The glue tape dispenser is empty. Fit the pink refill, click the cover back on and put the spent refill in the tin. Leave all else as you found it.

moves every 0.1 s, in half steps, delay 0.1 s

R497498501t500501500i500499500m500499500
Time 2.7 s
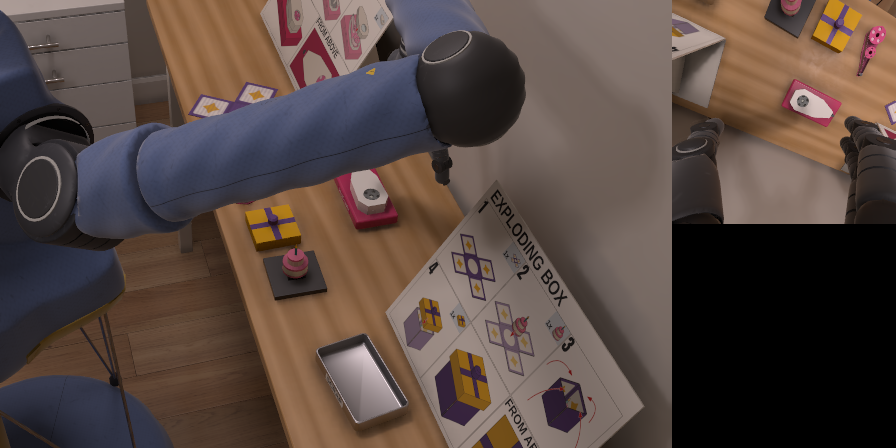C545 R542763561499600500437499577153t500408677i515590678m485590678e540653453

R492498499500496500500t500509500i500491500m500491500
R484496498500490500500t500512500i500488500m500488500
R473496498500480500500t500511500i500489500m500489500
R462496499500472500500t500509499i500490499m500490499
R463498497500474500500t500507500i500489500m500489500
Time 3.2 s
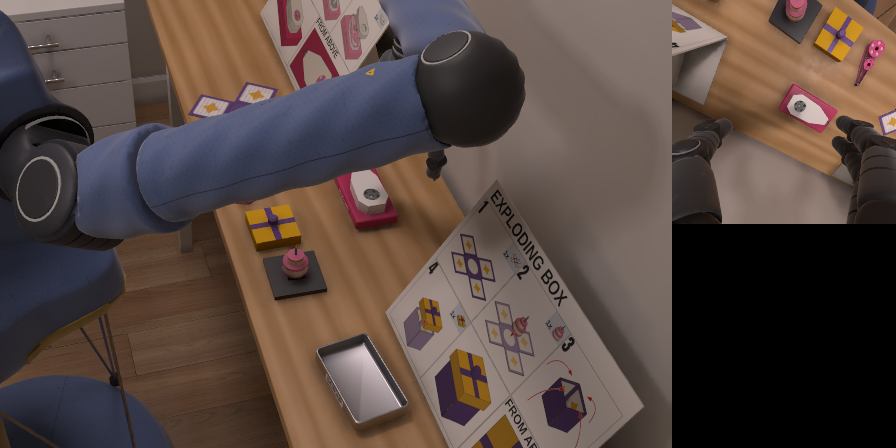C545 R538763560499600500428499570135t500421677i515577679m485577679e539652453

R471498498500480500500t500506500i500489500m500489500
R482498497500488500500t500506500i500489500m500489500
Rt500507500i500489500m500489500
R496496500t500507500i500489500m500489500
Rt500508500i500489500m500489500
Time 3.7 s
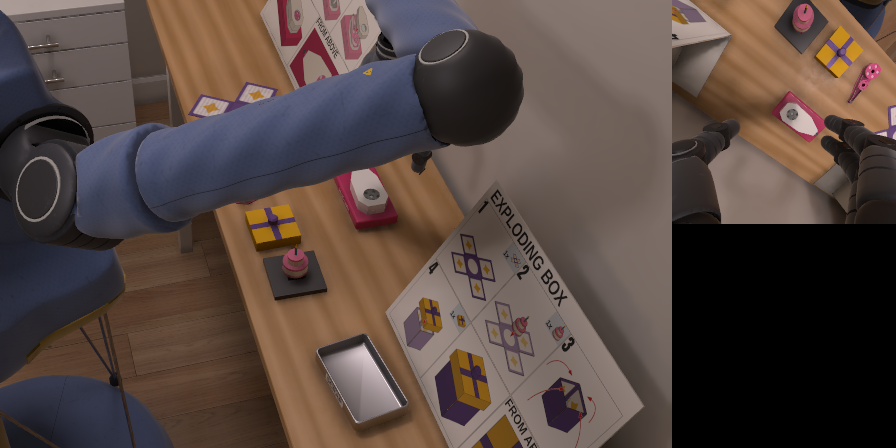C545 R533763560499600500420499560108t500431677i515561678m485561678e539652452

Rt500508500i500489500m500489500
Rt500509500i500488500m500488500
Rt500509500i500495500m500495500
R496496500t500509500i500495500m500495500
R496494500t500509500i500497500m500497500
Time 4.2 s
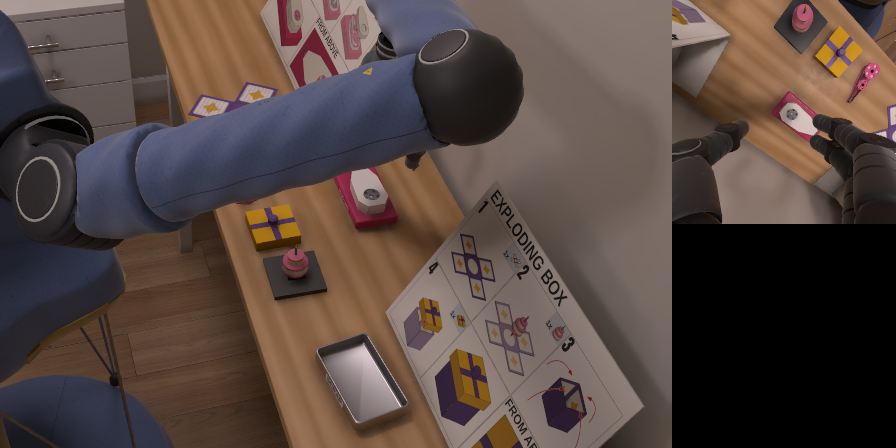C545 R533762560499600500420499560081t500443677i515547678m485547678e539652453

Rt500510500e496496499
Rt500506499i500494499m500494499
R496498500t500502500i500499500m500499500
Rt500505499i500496499m500496499 B500500499
Rt500502500i500501500m500501500 B500502492
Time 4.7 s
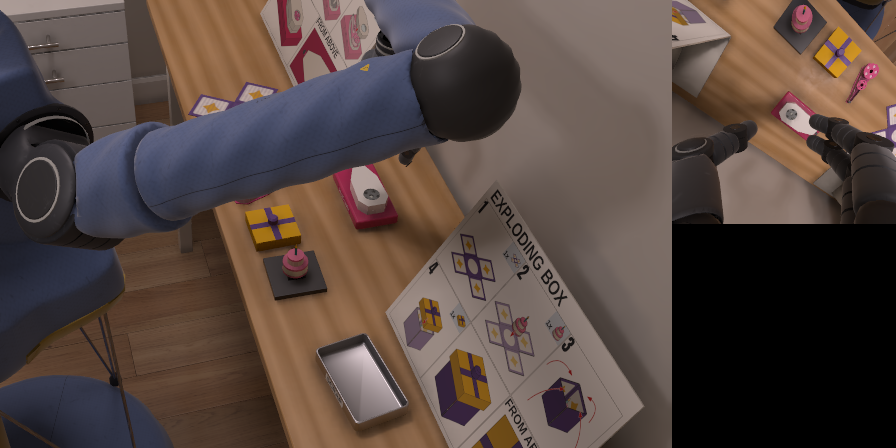C545 R533762560499600500420499560067t500453677i515542678m485542678e538650453

Ri500501500m500501500 B500506479
R496496500 B500510465
B501514452
B501517442
B501519434
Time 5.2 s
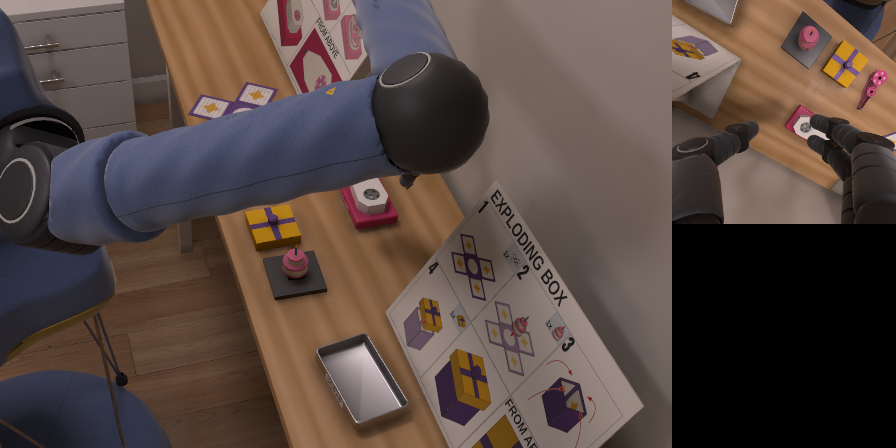C545 R534762544499600500428499569065t500455676i515543678m485543678e528650440

B501520430
B501520428
B501519431
B501517439
B501515449
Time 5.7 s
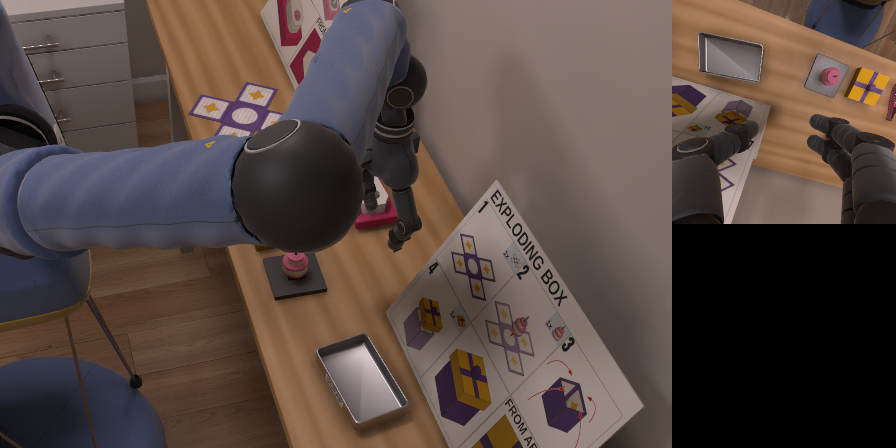C545 R530762511499600501448499586066t500455676i515543678m485543678e497651411

B500511460
B500507474
hold
hold
hold
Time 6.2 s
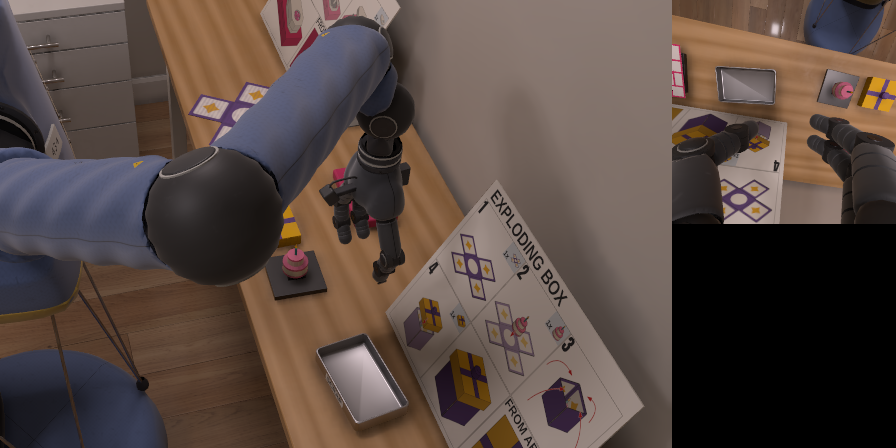C545 R526762498499600501458499591066t500455676i515543678m485543678e480651401

hold
hold
R499502521500490500500
R501510543500478500500
R502518569498464499500
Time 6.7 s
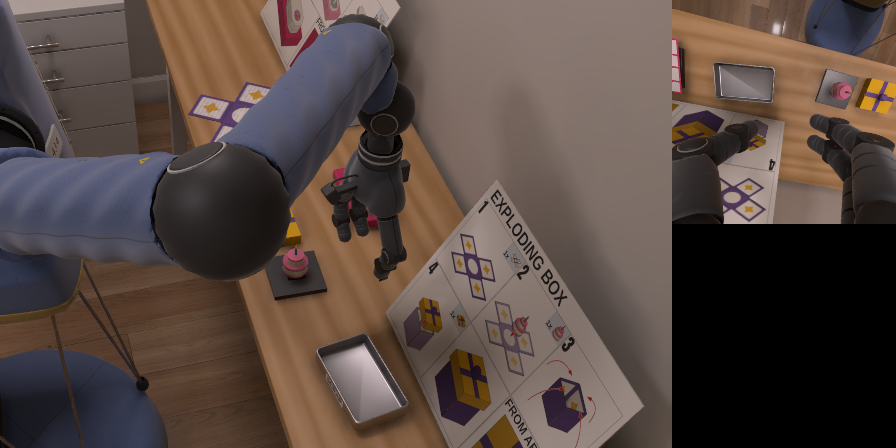C545 R526763501499600501453499588066t500455676i515543678m485543678e481650402

R503522589500454500500e547486575
R504524598501448498500e548486584
R504526598501446498500e549494585
R503526599501446498500e549500587
R503526599503446499500e544502589
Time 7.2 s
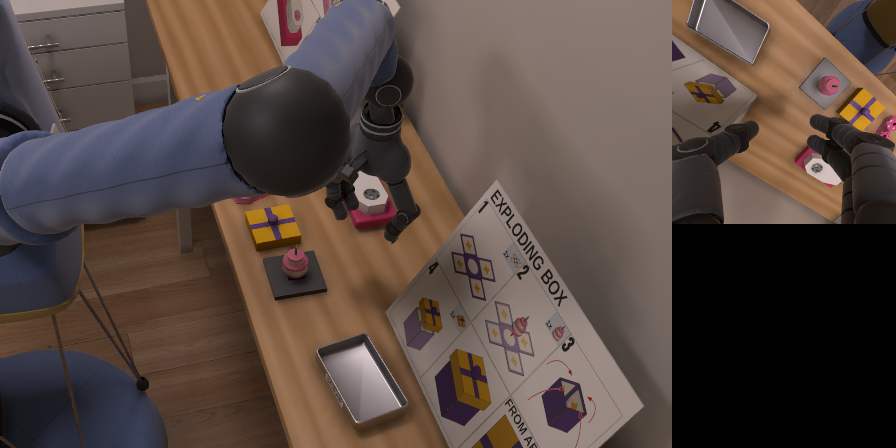C545 R527771525499600499418500558066t500455676i515543678m485543678e494646425

R505526600503446499500e541502590
R505526600503446499500e538504593
R503526601503446499500e535508594
R503524599501446498500e530510592
R504524598501448498500e527510593
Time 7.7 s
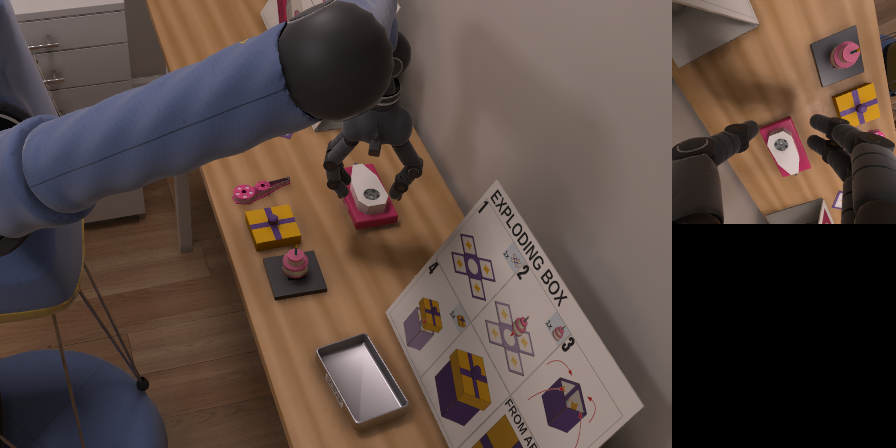C545 R529779553499600499400499510066t500455676i515543678m485543678e505645453

R505524594503450499500e521510587
R504518574503460499500
R503512550503472499500
R499504525503486499500
hold
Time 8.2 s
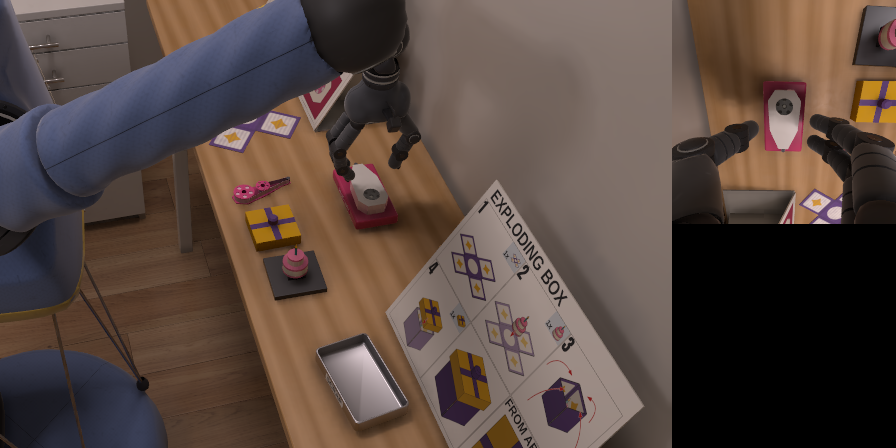C545 R530784573500600500404499472066t500455676i515543678m485543678e509647475

hold
hold
hold
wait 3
R500498500
hold
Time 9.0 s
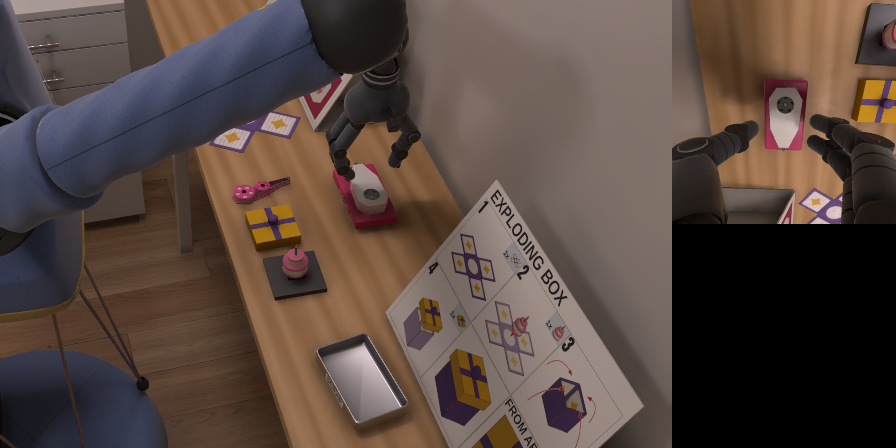C545 R530785573500600500404500472066t500455676i515543678m485543678e510647475

hold
hold
R496506500
R496514499
R500526496498498499500
R500534496
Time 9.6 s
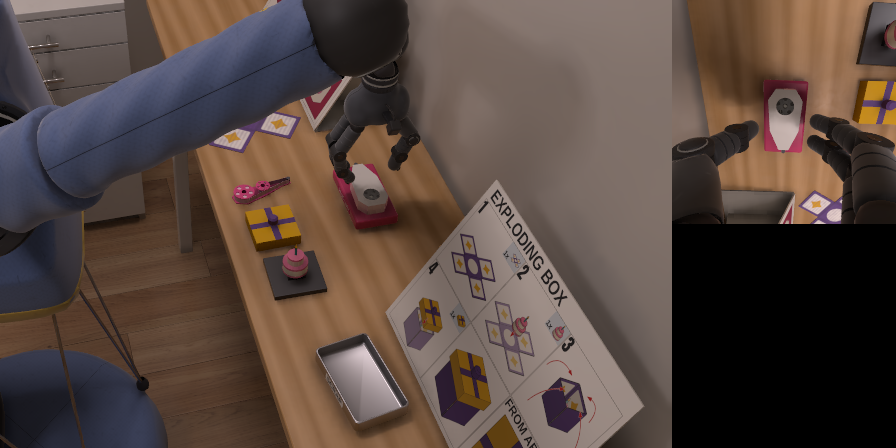C545 R530786572500600500404500472066t500455676i515543678m485543678e511649475

R499536497500498500500e514520503
R496534499
R496526500
R497516501
R499506502
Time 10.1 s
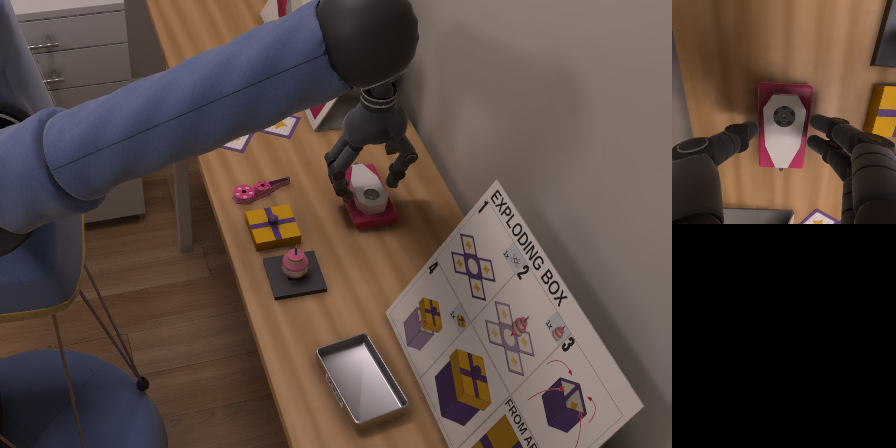C545 R530796571500600500404500471066t500455676i515543678m485543678e514653477

hold
R497498501
hold
Rt500504500i500496500m500496500
Rt500505500i500495500m500495500
Rt500505500
Rt500505500i500495500m500495500
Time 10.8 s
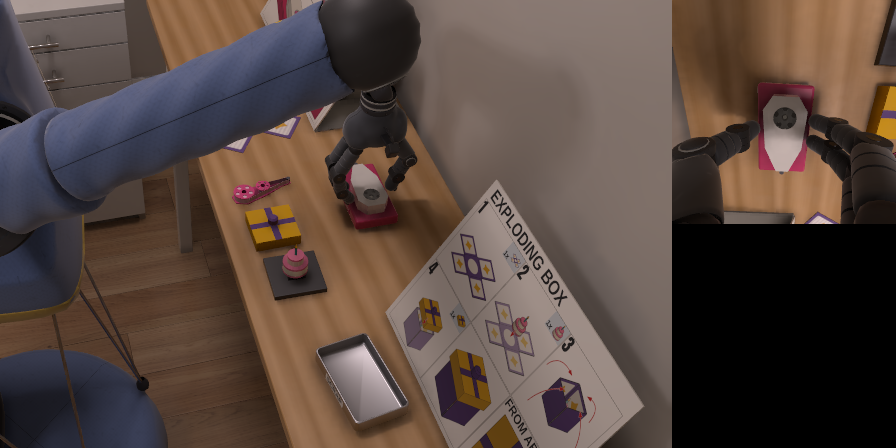C545 R530797571500600500404500471061t500458677i515541678m485541678e514654477

Rt500505500i500495500m500495500
Rt500505500i500495500m500495500
Rt500505500i500500501m500495500
Rt500501500i500499500m500499500
Rt500508498i500494499m500495499
Rt500515496i500487497m500489497
Rt500520494i500483496m500485496
R497496501m500485496
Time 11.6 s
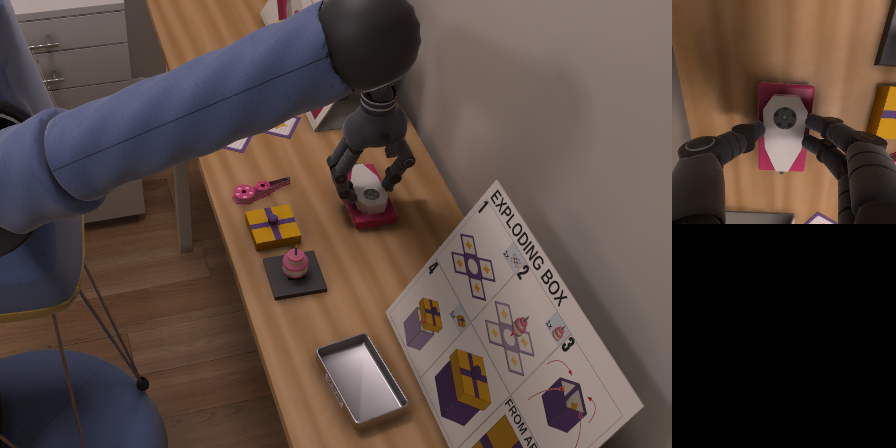C545 R530797571500600500404500471048t500465676i515535678m485534678e514654477

R497492501t500520494i500483496m500484496
R497490501
R497486501
R497484501
R497480501
R496476505
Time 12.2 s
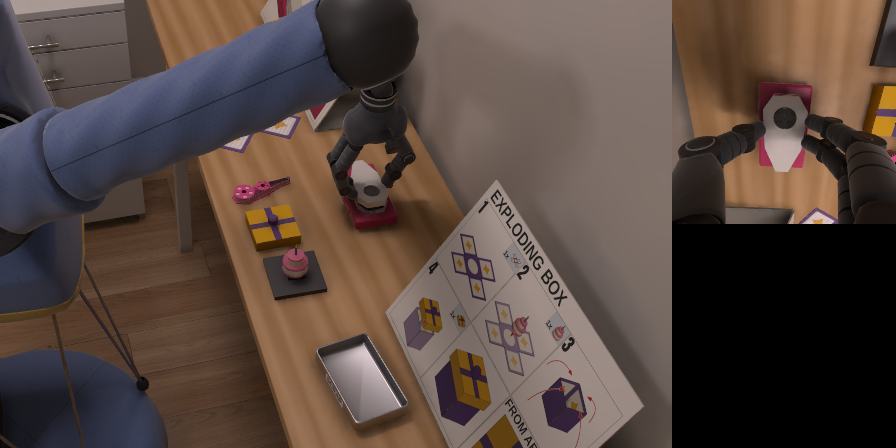C545 R530794571500600500404500471047t500465676i515535678m485534678e514653476

R491472512
R476478530
R460486551e497492544
R447494568e497496561
R442498574e499502566
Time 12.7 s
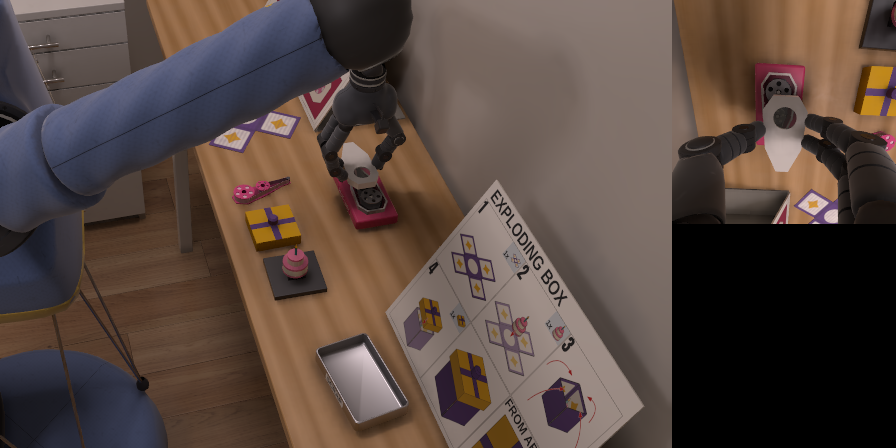C545 R524790579500600500404500471047t500465676i515535678m485534678e512650481

R440498576e499506566
R440500574e498506568
R444512571
R451528563
R467548541
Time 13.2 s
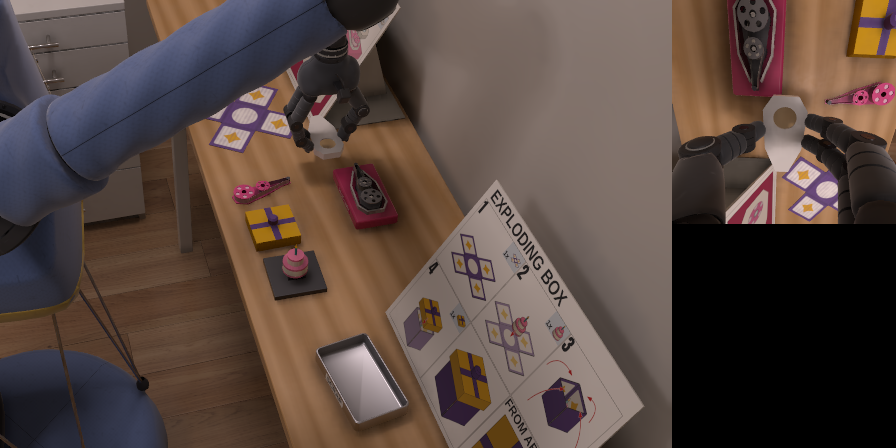C545 R508792599500600499404500471047t500465676i515535678m485534678e510651500

R485558516
R495548502
R498532499e510520508
R498516499e504508506
Re504506501
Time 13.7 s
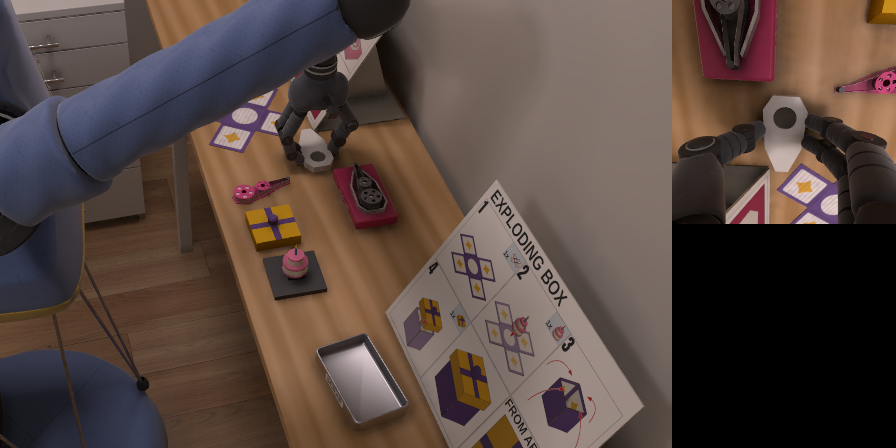C545 R506804602500600499404499471047t500465676i515535678m485534678e514659509

R497500501
hold
R497498501501500498500
R497498501
hold
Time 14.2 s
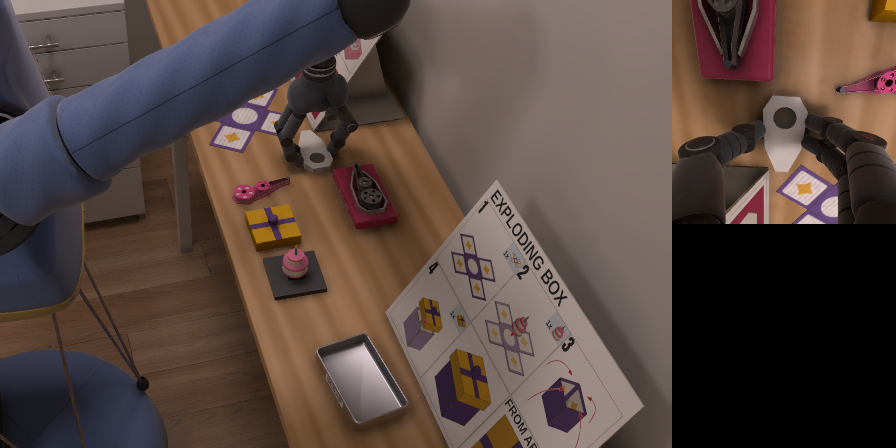C545 R505805602500600500404500471047t500465676i515535678m485534678e514659509

Rt500515496i500487497m500489498
Rt500505499i500496499m500496499
Rt500499500i500501500m500501500
Rt500498500i500502500m500502500
Rt500497500i500503500m500503500
Rt500496500i500505500m500504500
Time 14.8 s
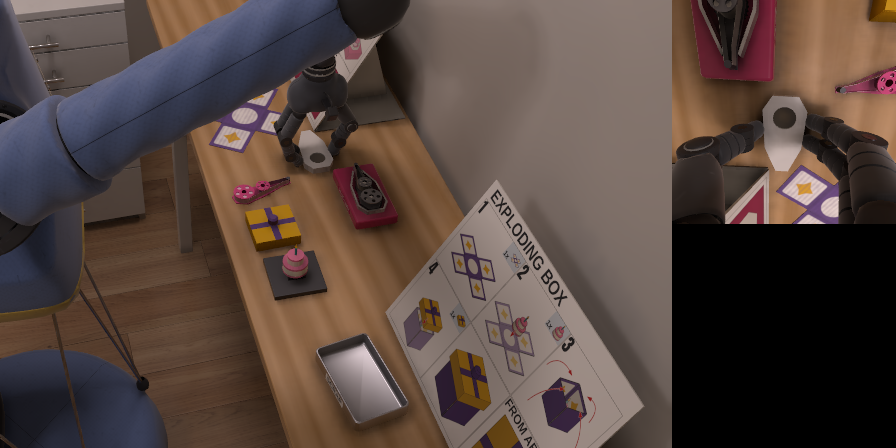C545 R505805602500600500404500471052t500462676i515537678m485536678e514659509

Rt500492500i500508500m500507500
Rt500494500i500509500
Rm500505500
Ri500505500
hold
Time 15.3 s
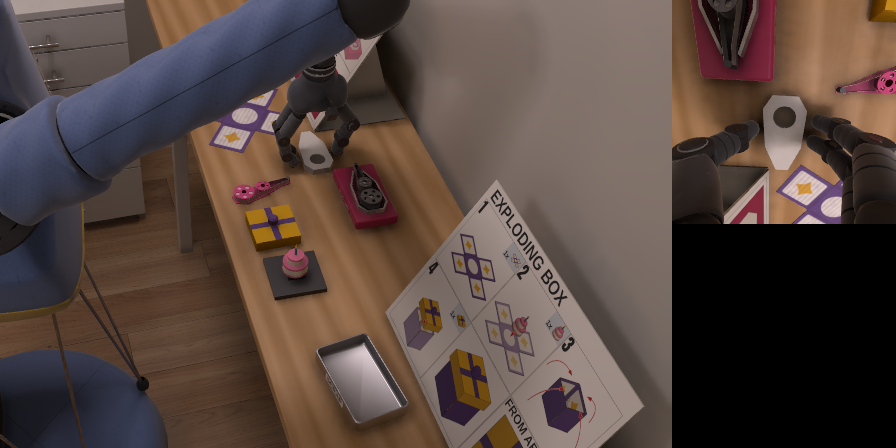C545 R505805602500600500404500471066t500455676i515546678m485542678e514659509

R497496501
R497492501i500501500
R499486502i500498500
R499476502i500497500
R497460501i500496500
R497446501
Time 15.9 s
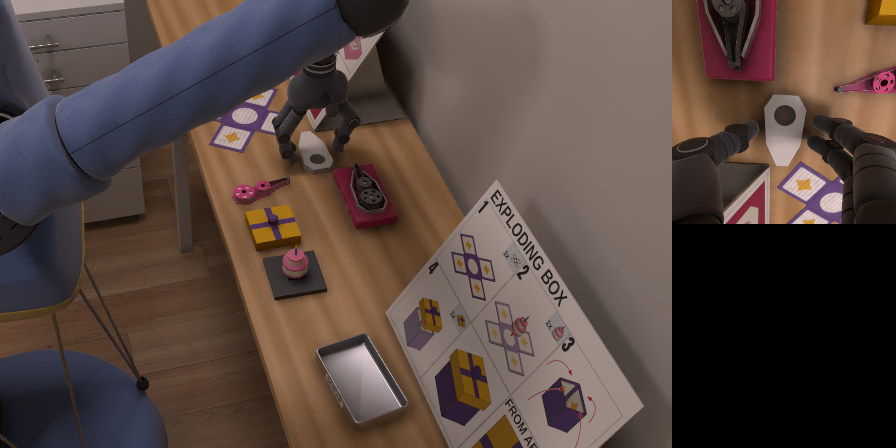C545 R506802602500600500404500471067t500455676i515546678m485543678e513658508

R497444501
R497452501
R497470501e489484496
R499490502
hold
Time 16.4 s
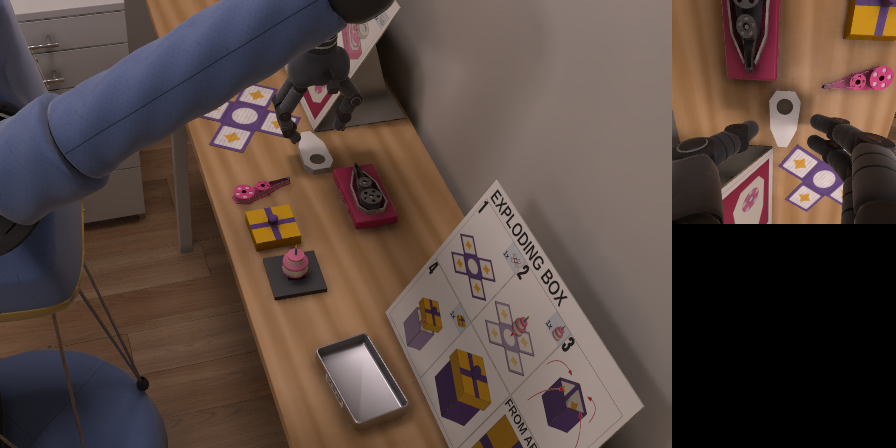C545 R505790602501600500404501471066t500455676i515544678m485543678e510650504

hold
hold
Rt500493502i500507502m500507502
Rt500477505i500522504m500519504
Rt500466503i500532502m500535502
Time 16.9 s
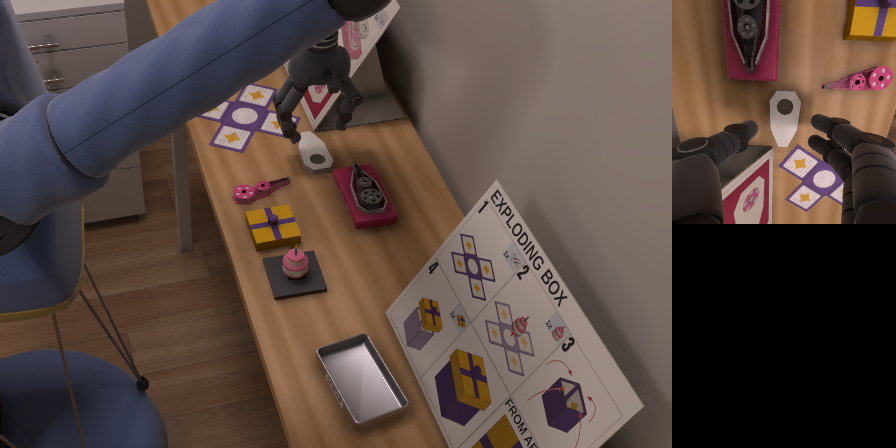C545 R506790602500600500404500471073t500452678i515547679m485547679e509650505

Rt500464499i500539498m500535499
R497498501t500474496
Ri500516497m500516497
Rt500492497m500509498
Rt500496499
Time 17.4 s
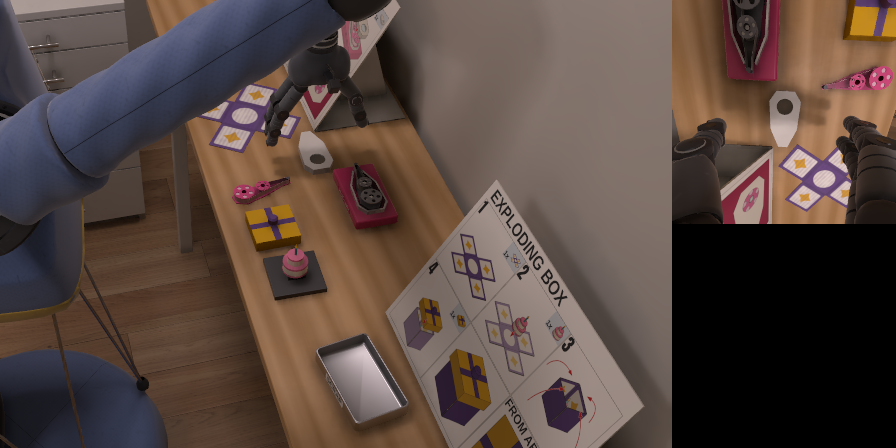C545 R506790602500600500404500471153t500410677i515589679m485587679e509650505

R501498498t500503500i500496500m500496500
R510498485t500513500i500489500m500488500
R523498466t500512500i500489500
R541498443499500502500t500510499i500490499m500490499
R553498426t500507499i500490499m500489499e510500429
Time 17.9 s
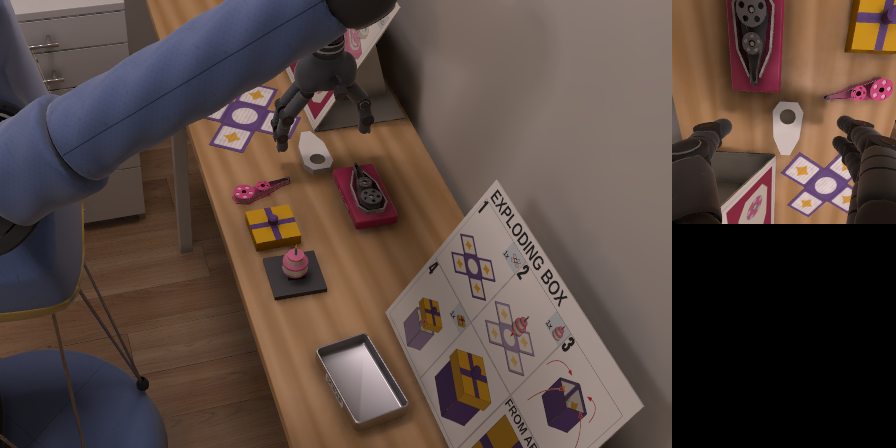C545 R510790597500600500404500471136t500420677i515579679m485578678e510650500

R559498415t500507500i500489500m500489500e505498423
R559498415t500506500i500488500m500488500e505500423
R559500417t500507500i500488500m500487500e504504427
R555500420497500501500t500507500i500489500m500488500e502506432
R541506441t500508500i500488500m500488500e505510453
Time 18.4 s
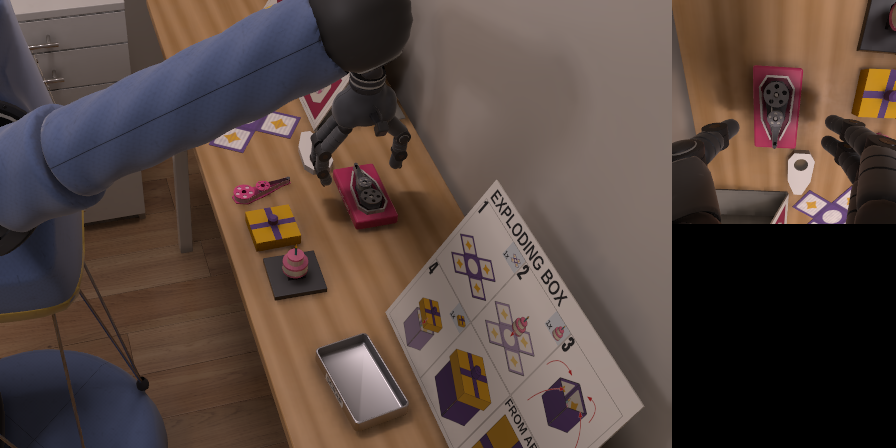C545 R527790574499600500404499471109t500430677i515562678m485561678e512650479

R525512467t500508500i500488500m500488500e507512475
R509510486t500509500i500488499m500488496e505508493
R501502498t500509500i500488493m500488491
Rt500510500i500488487m500487484
R497496501t500509500i500488484m500488486
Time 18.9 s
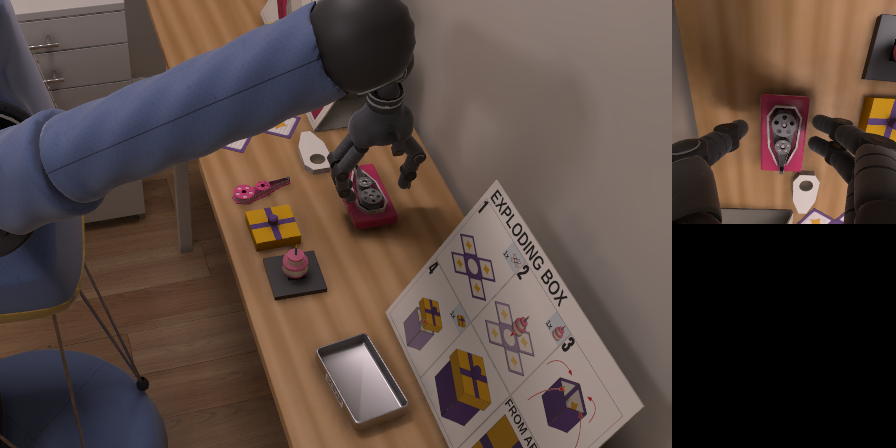C545 R532792567499600499404499471078t500443677i515543674m485542672e512651472

Rt500510497i500489488m500490491
Rt500512490i500497494m500497497
Rt500512486i500497498m500497499
Rt500512485i500497500
Rt500510491i500499500m500499500
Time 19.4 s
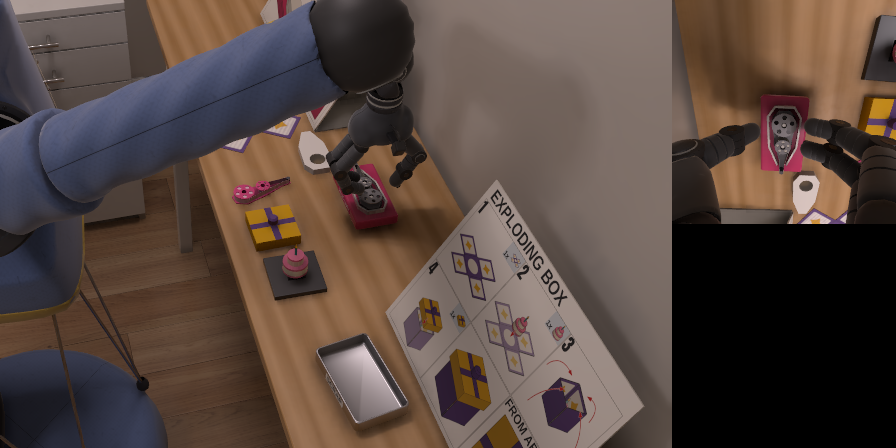C545 R532792567499600499404499471049t500461666i515532660m485531661e512651472

Rt500503502i500497499m500496499
Rt500496504i500499500m500499500
Rt500499498
Rt500502495
R497504501t500504496
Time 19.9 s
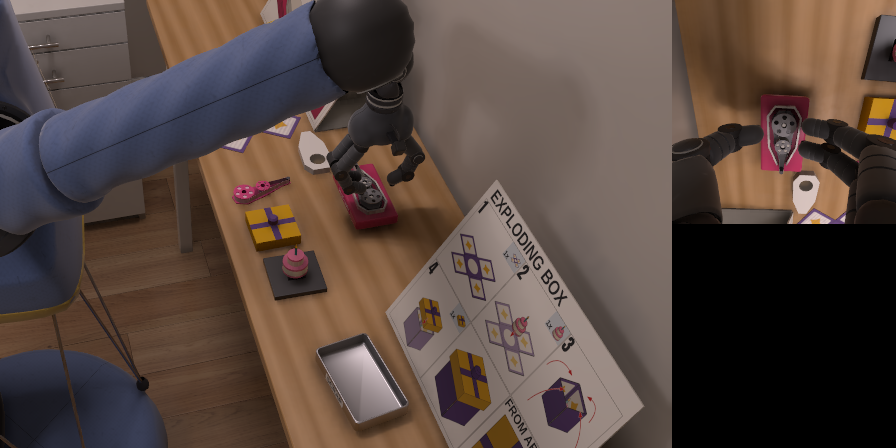C545 R532792567499600499404499471042t500465661i515530660m485529660e512651472

R497512503t500503499
R497522503
R497530503
R497528501t500501500
R497520501
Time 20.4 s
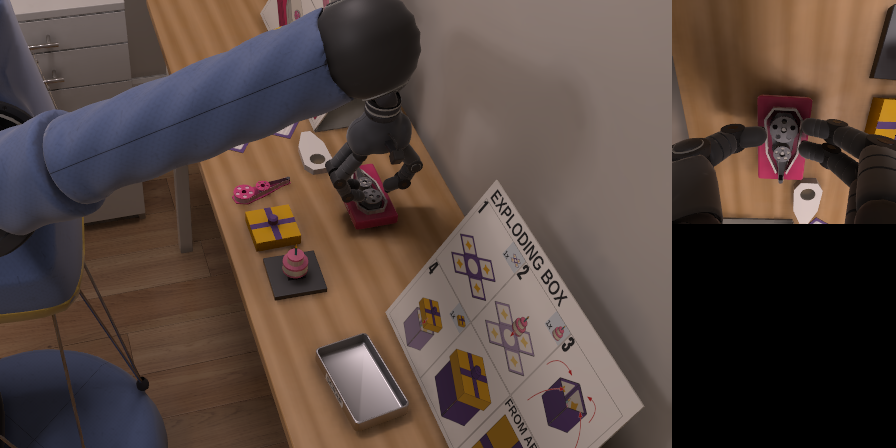C545 R532798567499600499404499471039t500468659i515530660m485529660e514654473

R497512501
hold
hold
Rt500502500i500498500m500498500
Rt500505500i500495500m500495500
Ri500495500
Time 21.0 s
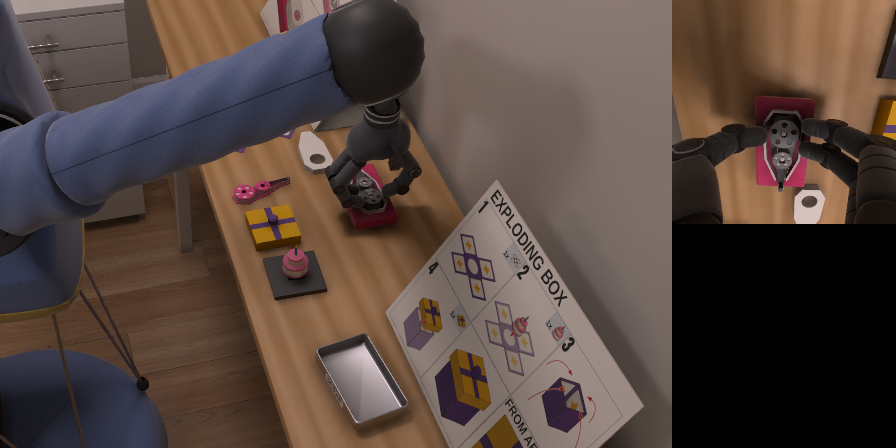C545 R532800567499600499404499471037t500470659i515529660m485528660e516657474

Rt500504500i500495500m500495500
Rt500498500i500495500m500495500
Ri500495500m500495500
Ri500495500m500499500
Ri500495500m500501500
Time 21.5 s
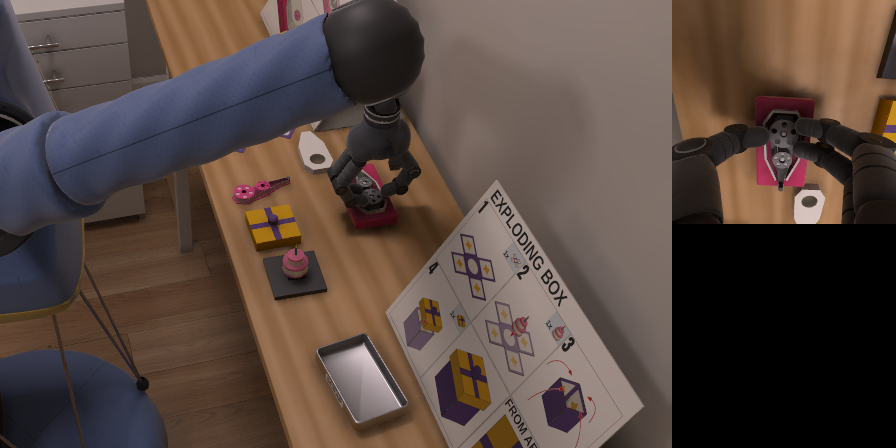C545 R531800567499600499404499471028t500471659i515522660m485521660e515657474

Rt500503499i500499499m500499499
Rt500505498i500498498m500497498
Rm500497499
R497498501t500504499i500498499m500496499
Rm500497500
R497498501
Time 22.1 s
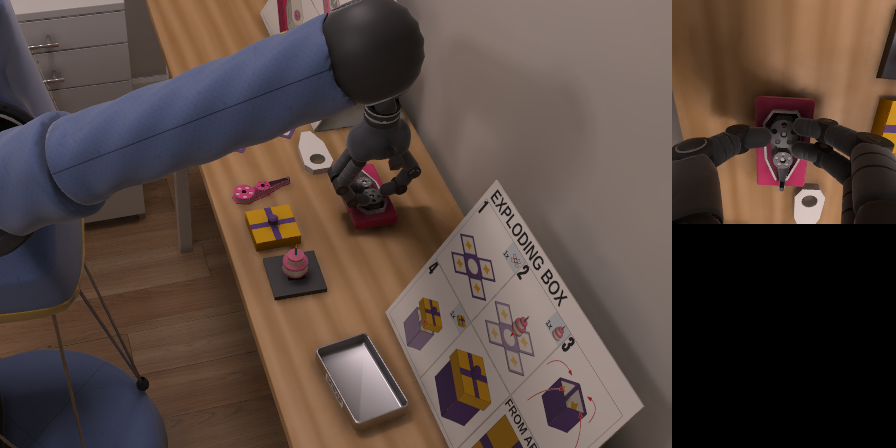C545 R532800567499600499404499471023t500474658i515519659m485520659e515657474

R497496501
R497494501
R497492501t500503499i500497499m500497499
R497490501
R497488501
R497486501e496492499
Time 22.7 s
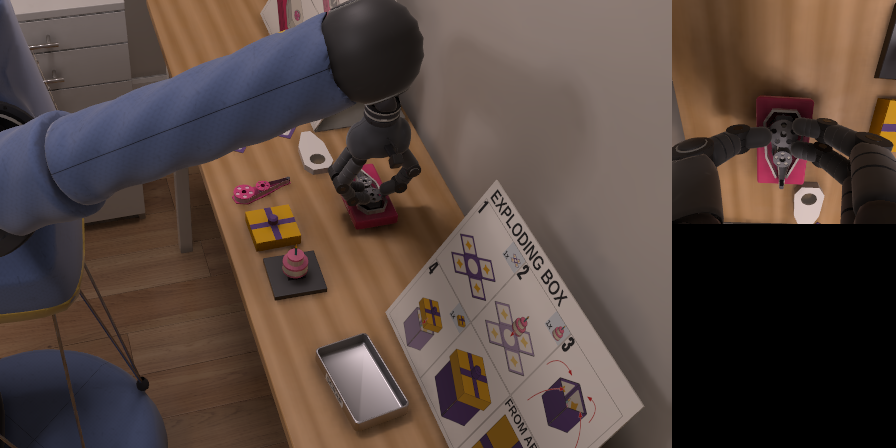C545 R532799567499600499404499471023t500474658i515519659m485519660e515656473

R497484501e496492500
R497476501e494490493
R498466499e491486490
R501464479e487484472
R504470450e486486446
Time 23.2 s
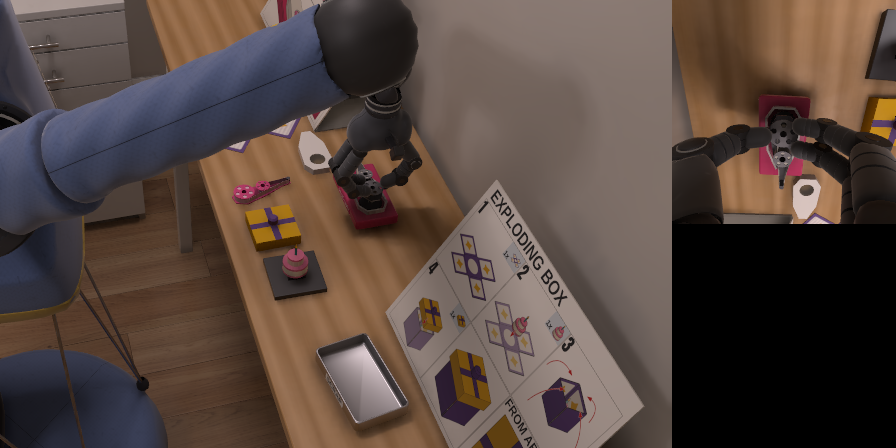C545 R532794567499600499404499471022t500474658i515519659m485519660e513652472

R508482422e485492426
R511492408e491508411
R510498404499500502500e501536396
R512498404e496536398
R511510408e498548403
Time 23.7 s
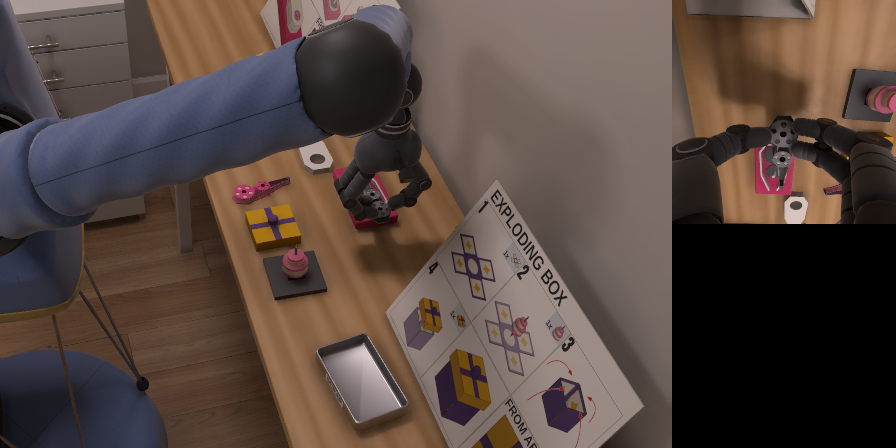C545 R534789546499600500404499471022t500474658i515519659m485519660e509653450

R509524414e504558410
R505546440e510552446
R501564475e523556479
R500560496e531568490
R499542502e524556492
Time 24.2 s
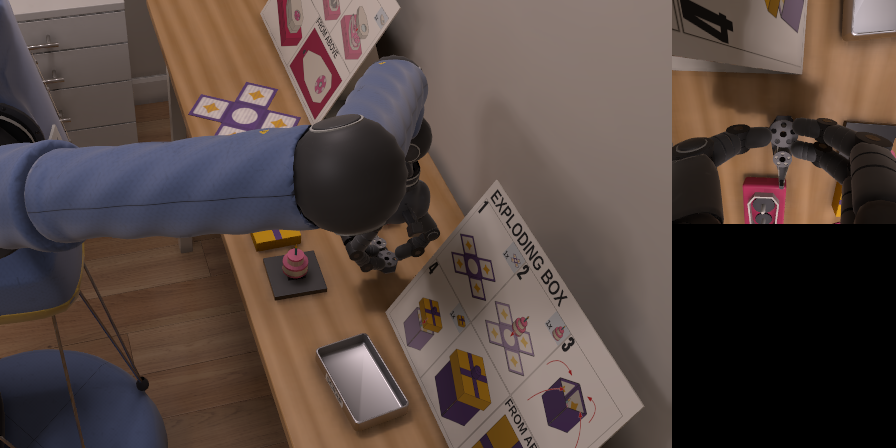C545 R537799527498600500404498471022t500474658i515519659m485519660e511666432

R497522501e513532494
R496508500
hold
hold
hold
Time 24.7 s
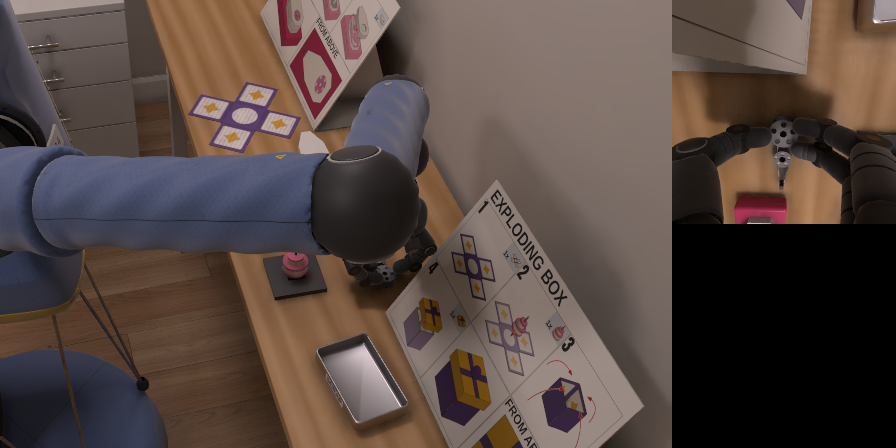C545 R537806526498600500404498471022t500474658i515519659m485519660e514674431

Rt500504499i500498500
Rt500501499i500502500m500501500
Rt500497500i500508500m500507500
Rt500495500i500511500m500510500
Rt500494501i500510501m500510501
hold
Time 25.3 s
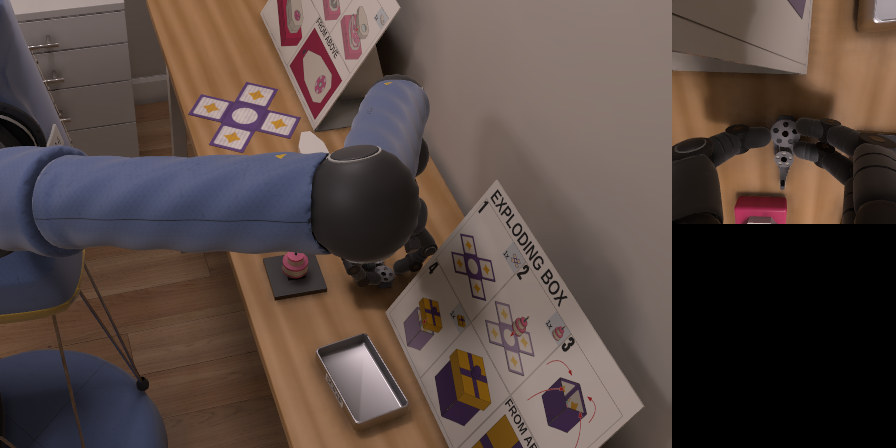C545 R537806527498600500404498471030t500472658i515524660m485524660e514674431

Ri500502500m500502500
hold
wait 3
R497494501
R497490501
R499484502
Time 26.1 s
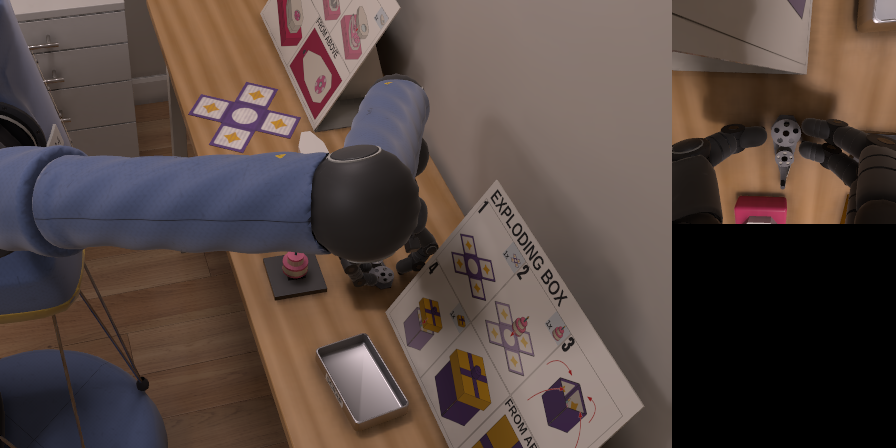C545 R537806527498600500404498471039t500468659i515530660m485529660e514673431

R499476502
R497464501
R492452504
R482434513500502500500e482466497
R467428526500508500500e482458508
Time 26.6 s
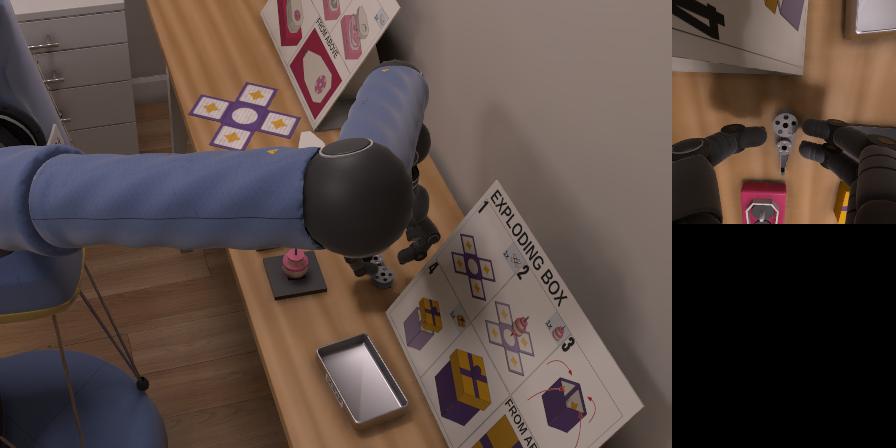C545 R537798527499600500404499471039t500468659i515530660m485529660e512670429

R446442542500514500500
R428464554500518500500
R420478560500518500500
R419486562499518502500e510486548
R419492562499520502500e512488554
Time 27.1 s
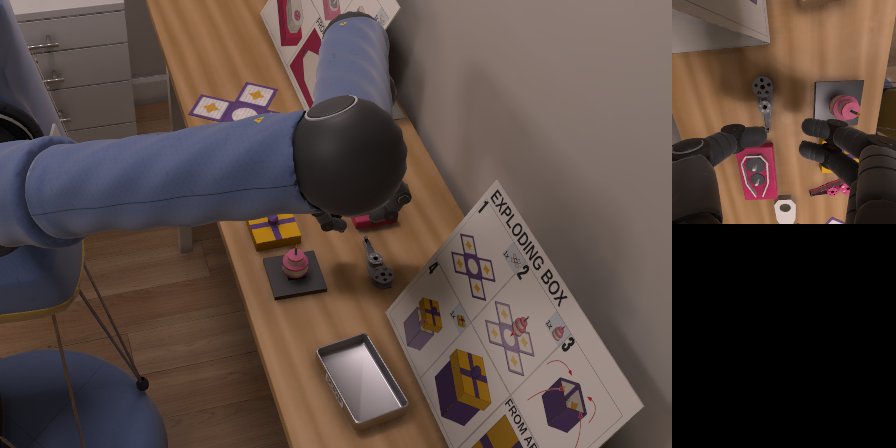C545 R521785538500600500401500484039t500468659i515530660m485529660e510661436

R417496561500520500500e516494555
R417498561502520501500e515496557
R417500561501520503500e515496561
R417502561501518503500e515500568
R419506562502518501500e514502571
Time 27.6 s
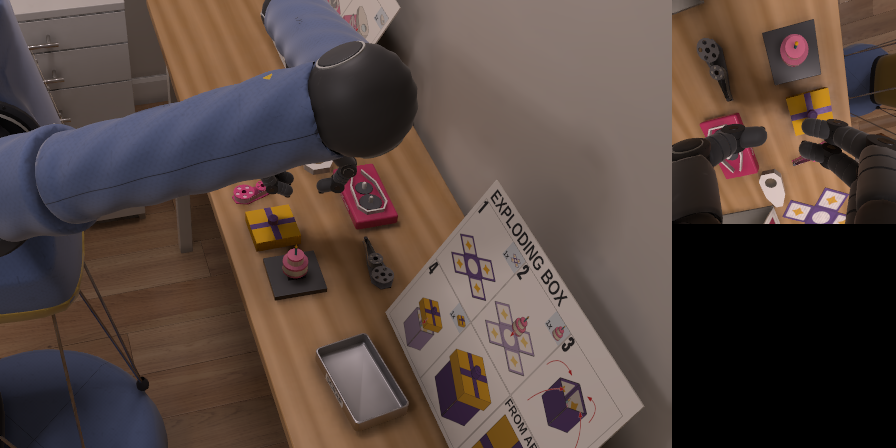C545 R499785554499600500400499503039t500468659i515530660m485529660e513657454

R419514562502520501500e514506578
R423522559501518503500e517514581
R432538551501514503500e520526578
R447550538502512501500
R473548520
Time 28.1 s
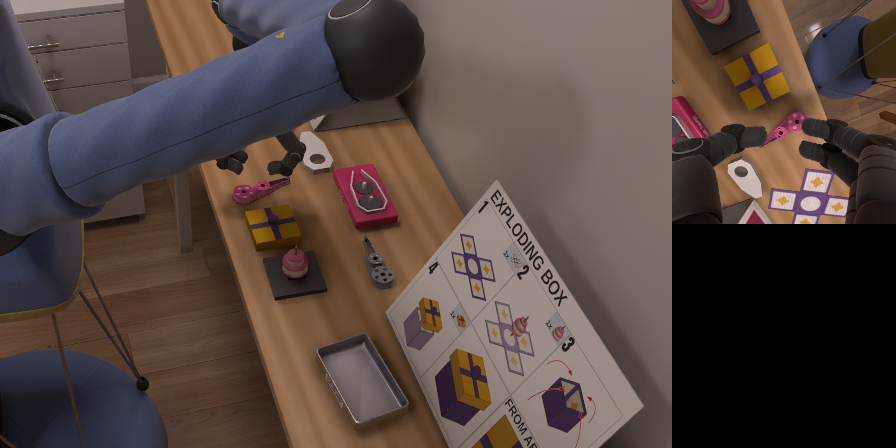C545 R478791570499600500402499520039t500468659i515530660m485529660e517658479

R492538505
R498520499
hold
hold
hold
